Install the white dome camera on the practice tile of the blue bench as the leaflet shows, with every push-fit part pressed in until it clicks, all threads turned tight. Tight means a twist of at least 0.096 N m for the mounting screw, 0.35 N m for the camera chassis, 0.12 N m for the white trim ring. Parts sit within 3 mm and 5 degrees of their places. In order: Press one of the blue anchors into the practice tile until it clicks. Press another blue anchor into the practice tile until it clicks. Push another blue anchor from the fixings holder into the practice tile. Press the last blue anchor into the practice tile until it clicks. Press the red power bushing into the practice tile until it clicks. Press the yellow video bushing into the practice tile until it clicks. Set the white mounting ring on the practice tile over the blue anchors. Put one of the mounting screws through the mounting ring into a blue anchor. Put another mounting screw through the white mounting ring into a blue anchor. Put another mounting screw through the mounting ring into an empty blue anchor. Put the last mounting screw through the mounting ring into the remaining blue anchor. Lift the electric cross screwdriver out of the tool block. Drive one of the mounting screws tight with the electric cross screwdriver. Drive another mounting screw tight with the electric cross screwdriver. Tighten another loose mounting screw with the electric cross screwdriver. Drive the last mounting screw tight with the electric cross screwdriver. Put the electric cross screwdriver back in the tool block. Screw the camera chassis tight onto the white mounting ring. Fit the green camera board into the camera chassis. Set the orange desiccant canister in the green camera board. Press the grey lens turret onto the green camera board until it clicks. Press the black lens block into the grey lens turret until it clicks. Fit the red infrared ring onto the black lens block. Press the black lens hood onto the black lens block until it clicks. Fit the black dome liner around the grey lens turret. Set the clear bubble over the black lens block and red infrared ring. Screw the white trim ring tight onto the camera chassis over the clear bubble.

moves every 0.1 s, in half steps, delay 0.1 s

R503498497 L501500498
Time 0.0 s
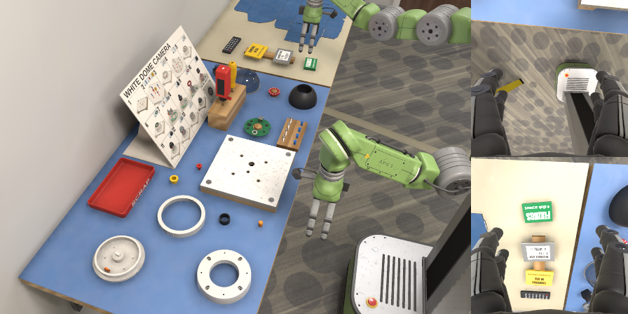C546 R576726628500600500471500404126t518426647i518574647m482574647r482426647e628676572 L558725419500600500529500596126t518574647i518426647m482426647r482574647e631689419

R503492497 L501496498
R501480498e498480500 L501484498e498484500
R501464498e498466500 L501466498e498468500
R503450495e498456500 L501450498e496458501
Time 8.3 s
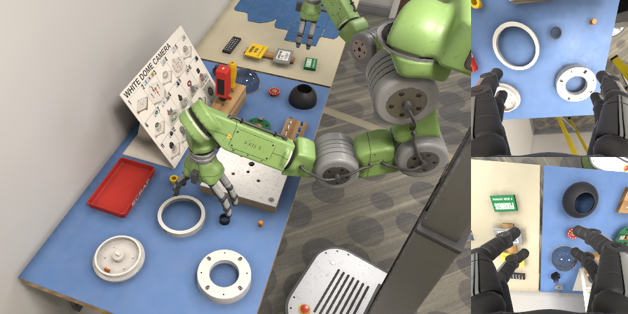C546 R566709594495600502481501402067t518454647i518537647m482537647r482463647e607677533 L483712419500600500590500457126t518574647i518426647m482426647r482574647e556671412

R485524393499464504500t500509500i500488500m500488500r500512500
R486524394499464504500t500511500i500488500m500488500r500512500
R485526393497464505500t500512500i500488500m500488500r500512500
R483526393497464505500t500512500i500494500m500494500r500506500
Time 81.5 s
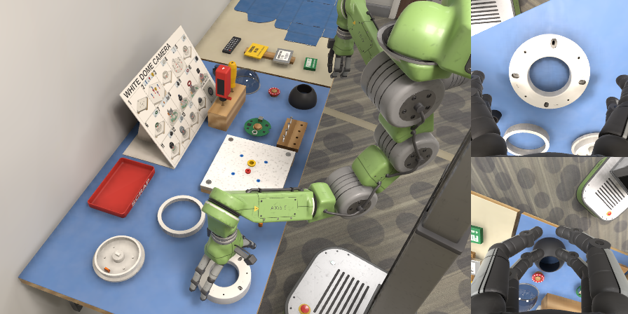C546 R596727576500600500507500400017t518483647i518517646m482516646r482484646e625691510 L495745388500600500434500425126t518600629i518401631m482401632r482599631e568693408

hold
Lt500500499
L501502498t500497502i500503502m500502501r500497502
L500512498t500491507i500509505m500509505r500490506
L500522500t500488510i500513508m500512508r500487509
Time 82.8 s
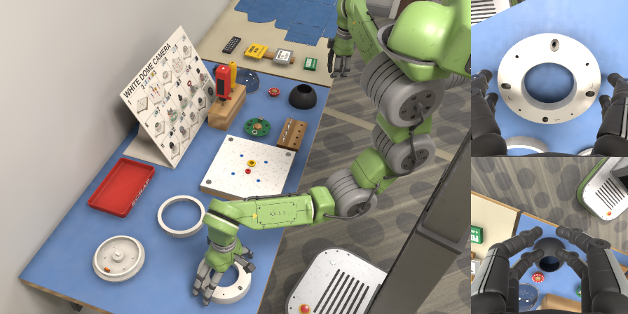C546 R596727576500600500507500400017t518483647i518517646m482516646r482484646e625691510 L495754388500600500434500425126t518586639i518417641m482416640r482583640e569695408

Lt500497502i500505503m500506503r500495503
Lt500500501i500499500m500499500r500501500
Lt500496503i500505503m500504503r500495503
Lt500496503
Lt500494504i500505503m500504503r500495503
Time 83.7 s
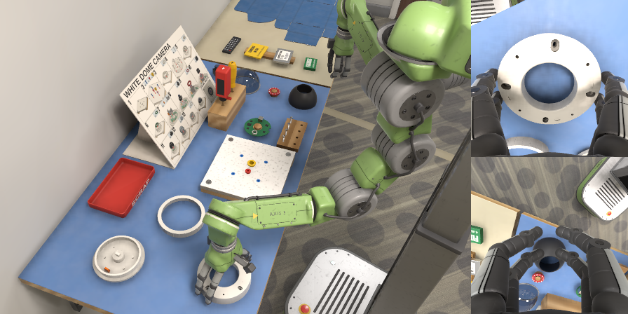C546 R596727576500600500507500400017t518483647i518517646m482516646r482484646e625691510 L495754389500600500434500425126t518577645i518423645m482423645r482577645e569695408

Lt500497502i500499500r500501500
Lt500494502i500511504m500513504r500488504
Lt500480505i500534508m500536508r500467508
Lt500467506i500554506m500556506r500447506
Lt500464505i500556504m500558504r500444504
L501498498
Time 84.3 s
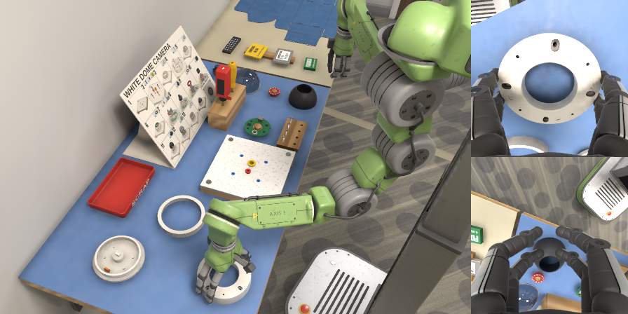C546 R596727576500600500507500400017t518483647i518517646m482516646r482484646e625691510 L495754389500600500434500425126t519573646i518427646m482427646r482573646e569695408

L502482501
L503464512
L508452533
L513454556
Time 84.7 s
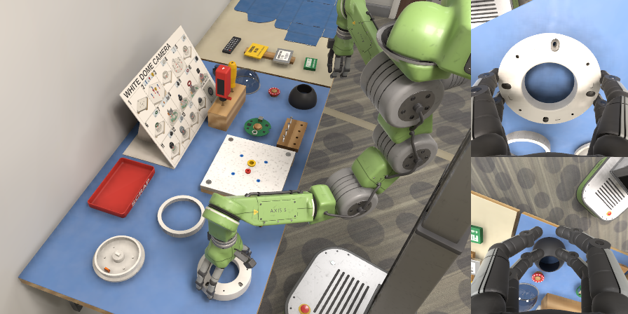C546 R595727576500600500507500400017t518483647i518517646m482516646r482484646e625691510 L495748392500600500434500425126t519573646i518427646m482427646r482573646e570694409

L518462578500508500500
L521470592500514500500
L523476599502514500500
L524480601502512500500
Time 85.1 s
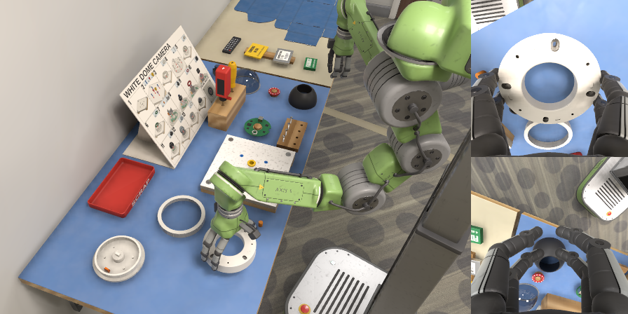C546 R596727576500600500507500400017t518483647i518517646m482516646r482484646e625691510 L499742410499600499429499429126t519573646i518427646m482427646r482573646e576692410

L524484601502512500500e508496500
L522486602502512500500
L522484602502512500500
L522484602502512500500
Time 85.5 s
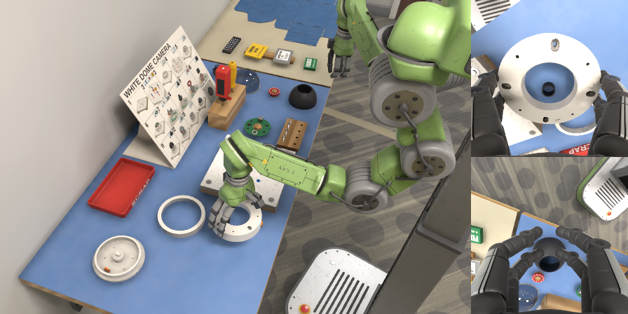C546 R596727576500600500507500400017t518483647i518517646m482516646r482484646e625691510 L504739431499600499424499435126t519573646i518427646m482427646r482573646e577691410

L524484603504510499500
L524484603503510497500
L522482602502512500500
L522484604502512500500
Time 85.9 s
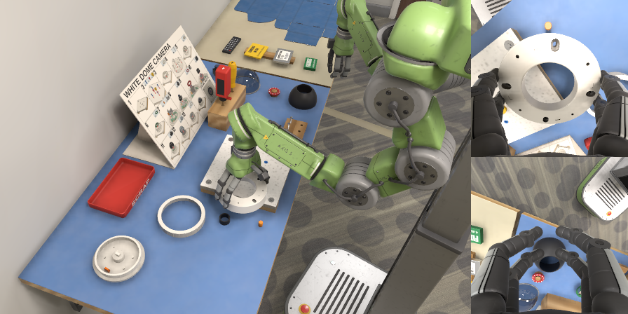C546 R596727576500600500507500400017t518483647i518517646m482516646r482484646e625691510 L508736452499600499419499442126t519573646i518427646m482427646r482573646e573689413

L524488603502514500500i501553504m501557503
L521492600502516500500
L520502588502512500500
L517512574
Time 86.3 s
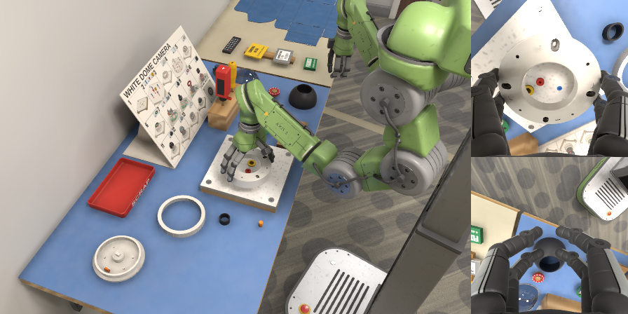C546 R596727576500600500507500400017t518483647i518517646m482516646r482484646e625691510 L513735472499600499414499450126t519573646i518427646m482427646r482573646e567687420

Re500498500 L511520549e487512524
L505522523
L503518505
L502510501
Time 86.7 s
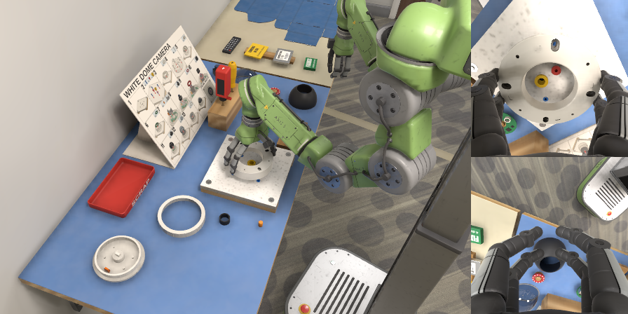C546 R596727576500600500507500400017t518483647i518517646m482516646r482484646e625691510 L514740479500600499414499450126t519573646i518427646m482427646r482573646e565689423

hold
L500500500
hold
hold
